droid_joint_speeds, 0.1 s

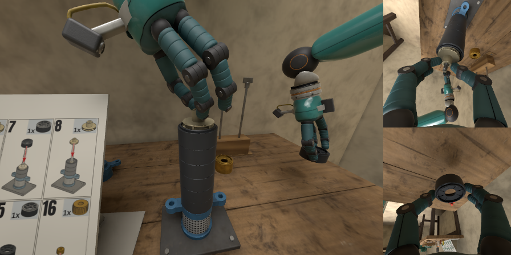R joints 104 81 -102 99 97 -83 100, 432 -398 102, -28 -22 -93, 48 -87 6, 56, tips 0 -29 148, 12 40 150, -12 49 147. L joints 122 54 -86 123 101 -48 -68, 366 -58 248, -4 -50 -86, 95 26 -19, 24, tips 0 15 145, 12 -18 144, -12 -35 146. Torso joints 412. Base. Head -10 20. Camera 192 -16 281, 92 -16 -35, -17 -99 0

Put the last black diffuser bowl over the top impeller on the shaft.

[0.36, -0.08, 0.03, 0.20, 0.48, -0.28, 0.71, 0.67, 0.000, 0.000, 0.000, 0.000, 0.000, 0.000, 0.000, 0.000, 0.000, -0.04, -0.02, -0.02, -0.02, -0.02, 0.02, -0.01, 0.55, 0.000, 0.120, -0.001, 0.000, -0.102, 0.010, 0.000, -0.093, 0.000, 0.010, 0.000, 0.000, 0.00, 0.00, 0.00]
